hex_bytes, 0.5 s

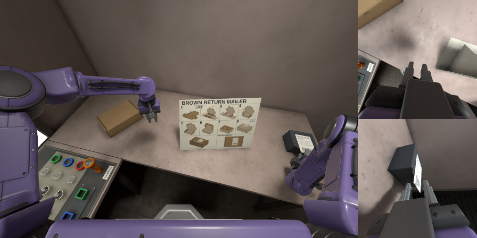R 649 653 280, 68 20 70, 14 -98 14, 32. L -135 545 424, 0 100 0, 99 0 14, 22. Base. Head 0 52. Camera 735, 0 79 62, 100 0 0

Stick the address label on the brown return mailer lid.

7FE809834800800800B07800800800800800800C43800800800800800
